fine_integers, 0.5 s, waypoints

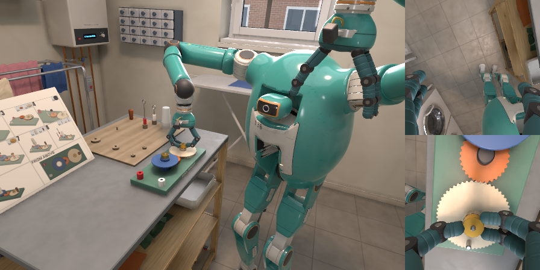R 336 -253 51, 2 3 -100, 61 -79 -1, 19, tips 0 -19 129, 12 17 131, -12 18 130. L 395 279 404, 0 0 -100, 0 -100 0, 126, tips 0 75 145, 12 -74 147, -12 -74 147. Base. Camera 899 482 540, -61 -67 -42, -76 65 5
33568,-25314,5147,-29522,-9973,-532,1909,0,-1876,12870,1151,1727,13115,-1151,1760,13047,39518,27886,40434,31386,7,25,12610,0,7514,14545,1151,-7406,14654,-1152,-7407,14654,0,0,0

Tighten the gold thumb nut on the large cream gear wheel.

33416,-25184,4947,-29473,-10036,-526,2776,0,-2360,12897,1152,2224,13155,-1151,2258,13084,39586,27832,40475,31384,6,31,12610,0,7514,14545,1151,-7407,14654,-1152,-7407,14654,18,1,2
